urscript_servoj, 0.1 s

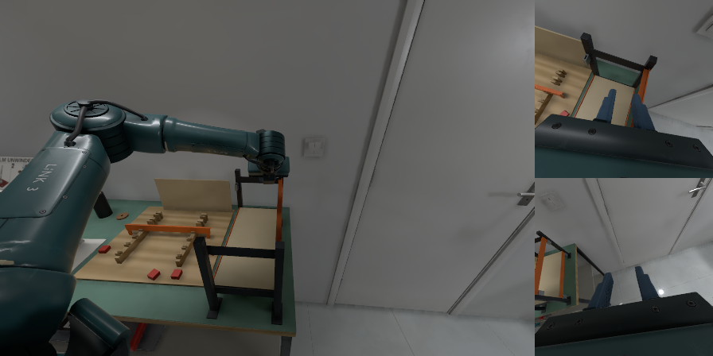R joints 67 80 -18 127 -91 91 31, 406 -327 449, 75 14 -65, 21 -98 2, 40. L joints 119 38 -117 100 -115 75 91, 595 241 307, 64 31 -70, 43 -90 -2, 28. Torso joints 474. Base. Head 23 27. Camera 113 36 572, 82 35 -45, 39 -92 0
servoj([1.1616, 1.3894, -0.3056, 2.2203, -1.5959, 1.5850, 0.5497]) # right
rq_move(163) # right
servoj([2.0830, 0.6643, -2.0473, 1.7526, -2.0099, 1.3169, 1.5818]) # left
rq_move(190) # left
set_torso([0.474])
set_base([0.000, 0.000, 0.0000])
set_head([0.4019, 0.4696])

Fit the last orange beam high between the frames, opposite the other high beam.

servoj([1.1561, 1.3939, -0.3049, 2.2221, -1.5955, 1.5791, 0.5496]) # right
servoj([2.1245, 0.7078, -2.0594, 1.6902, -1.9729, 1.3991, 1.5719]) # left
set_torso([0.475])
